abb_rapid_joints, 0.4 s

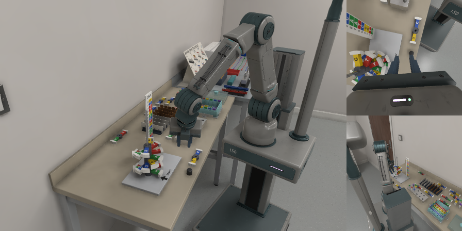R joints 10 20 -5 111 -17 62 142, 438 -162 954, -27 -22 -94, -54 84 -4, 28. Torso joints 470. Base. Camera 1112 292 1491, -71 -54 -46, -61 79 2
MoveAbsJ [10.1,19.8,-5.4,111.4,-16.6,62.0,141.8], vmax, fine, tool0;
g_MoveTo 27.9;
Set_torso [469.8];
Set_base [0.0,0.0,0.0];

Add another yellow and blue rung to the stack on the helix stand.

MoveAbsJ [14.3,20.8,-6.4,124.5,-14.7,50.8,149.5], vmax, fine, tool0;
